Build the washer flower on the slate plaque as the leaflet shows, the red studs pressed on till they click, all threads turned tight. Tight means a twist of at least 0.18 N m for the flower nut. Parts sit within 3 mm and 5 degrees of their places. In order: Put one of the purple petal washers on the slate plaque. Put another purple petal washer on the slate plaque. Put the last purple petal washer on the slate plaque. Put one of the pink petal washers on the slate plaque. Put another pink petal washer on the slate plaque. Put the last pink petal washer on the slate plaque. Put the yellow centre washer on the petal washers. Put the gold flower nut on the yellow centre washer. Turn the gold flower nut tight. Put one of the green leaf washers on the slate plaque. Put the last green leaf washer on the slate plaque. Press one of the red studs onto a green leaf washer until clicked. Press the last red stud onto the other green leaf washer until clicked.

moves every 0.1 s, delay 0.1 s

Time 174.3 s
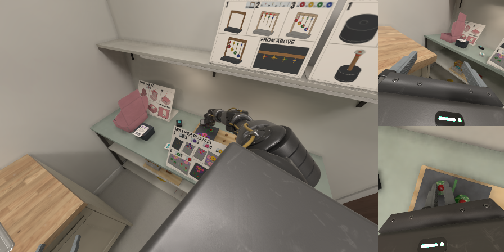C545 R535694448499585552600500503015e556600362 L374663260478507597597505522110e393614147 E452545

hold
R500500499
R501492500
R501482499
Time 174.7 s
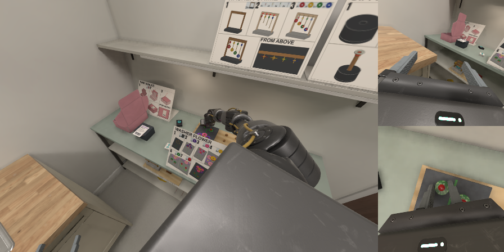C545 R535694448499585552600500503033e556600363 L374664260478507597597505522110e393614147 E452545

R501468493
R501459485
R501455474
R501458467
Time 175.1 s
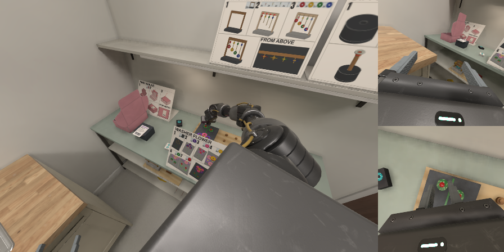C545 R535681445499585553600500502033e568593363 L374664260478507597597505522110e393614147 E452545

R501465466
R501475472
R500485482
R500493490
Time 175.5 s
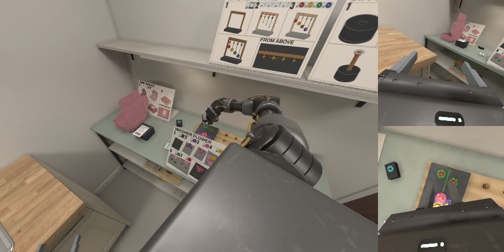C545 R536668433499585553600500503033e582582362 L374664260478507597597505522110e393614148 E452545

R500498496
hold
hold
hold
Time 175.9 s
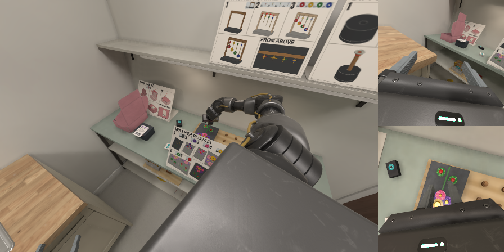C545 R536666431499585552600500503033e584580362 L374664260478507597597505522110e393614147 E452545

hold
hold
hold
hold
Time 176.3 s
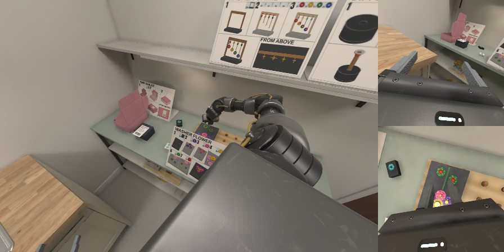C545 R536666431499585552600500503033e584580362 L374664260478507597597505522110e393614147 E452545

hold
